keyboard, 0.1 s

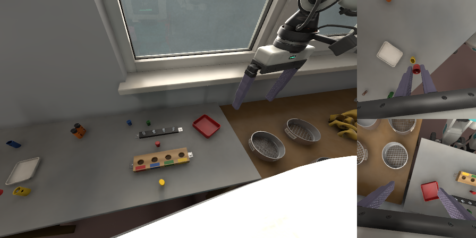R 258 269 312, 0 100 0, -95 0 -30, 128. L -528 373 62, -1 100 0, 88 1 -47, 23. Base. Camera 493, 0 76 65, 100 0 0

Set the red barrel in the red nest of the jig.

L> d23 w7 q2 x5
